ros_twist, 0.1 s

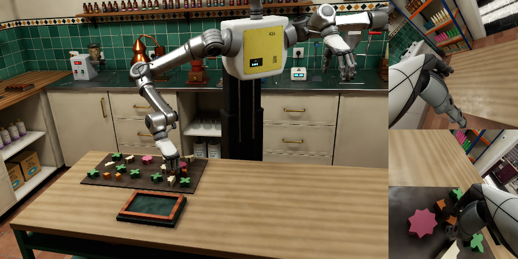R 331 -565 875, 0 1 -100, 99 16 0, 16, tips 15 28 134, 16 73 135, 7 47 80, -11 44 71. L 565 46 1263, 0 0 -100, -100 0 0, 104, tips 9 10 133, 25 -112 135, 6 -113 135, -11 -113 131. Base. Camera 1588 -875 1631, -87 29 -40, 34 94 -7

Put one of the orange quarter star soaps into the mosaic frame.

right_twist: {linear: {x: 0.000, y: 0.000, z: 0.000}, angular: {x: 0.00, y: 0.00, z: 0.00}}
right_gripper: {position: 0.009}
right_thumb: {thumb_x: 0.000, thumb_y: 0.017, thumb_z: 0.000}
right_index: {index_x: 0.000, index_y: -0.015, index_z: 0.000}
right_middle: {middle_x: 0.000, middle_y: 0.000, middle_z: 0.000}
right_ring: {ring_x: 0.000, ring_y: 0.000, ring_z: 0.000}
left_twist: {linear: {x: 0.000, y: 0.000, z: 0.000}, angular: {x: 0.00, y: 0.00, z: 0.00}}
left_gripper: {position: 0.104}
left_thumb: {thumb_x: 0.000, thumb_y: 0.000, thumb_z: 0.000}
left_index: {index_x: 0.000, index_y: 0.000, index_z: 0.000}
left_middle: {middle_x: 0.000, middle_y: 0.000, middle_z: 0.000}
left_ring: {ring_x: 0.000, ring_y: 0.000, ring_z: 0.000}
cmd_vel: {linear: {x: 0.000, y: 0.000}, angular: {z: 0.00}}
